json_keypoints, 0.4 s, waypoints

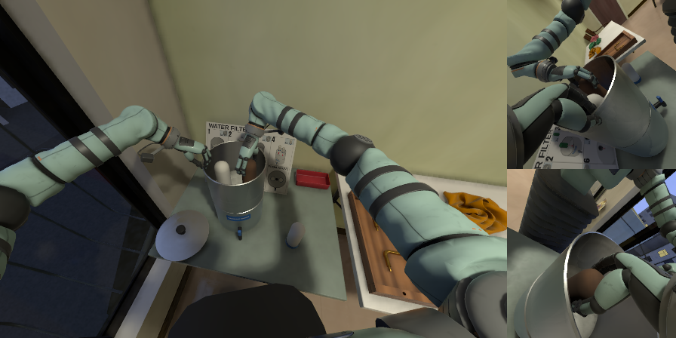R 509 -61 300, 0 0 -100, -73 68 0, 52, tips 14 6 104, 18 72 105, 3 70 105. L 511 87 328, 0 -14 -99, -1 99 -14, 0, tips 13 -35 104, 18 -44 105, 3 -44 105. Base. Camera 105 -11 727, 67 -11 -73, -16 -99 1
{"right": {"points": [508.8, -61.1, 420.0, 535.3, -85.6, 300.0, 482.6, -36.3, 300.0], "thumb": [14.1, 6.1, 104.5], "index": [17.6, 71.5, 105.5], "middle": [3.0, 70.2, 105.4]}, "left": {"points": [511.3, 104.1, 446.9, 511.3, 97.3, 326.7, 511.4, 77.5, 329.4], "thumb": [12.7, -34.9, 103.8], "index": [17.6, -43.8, 104.6], "middle": [3.2, -43.5, 105.3]}, "base": [0.0, 0.0, 0.000]}

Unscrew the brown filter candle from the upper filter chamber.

{"right": {"points": [509.3, -63.7, 419.9, 506.8, -103.0, 300.1, 510.8, -25.5, 299.7], "thumb": [13.1, 4.5, 104.5], "index": [17.6, 73.5, 105.5], "middle": [3.0, 74.4, 105.4]}, "left": {"points": [511.1, 102.6, 447.4, 511.1, 95.9, 327.2, 511.2, 76.1, 329.9], "thumb": [17.7, -73.1, 77.7], "index": [15.7, -17.2, 86.8], "middle": [5.1, -24.7, 92.4]}, "base": [0.1, 0.1, 0.000]}
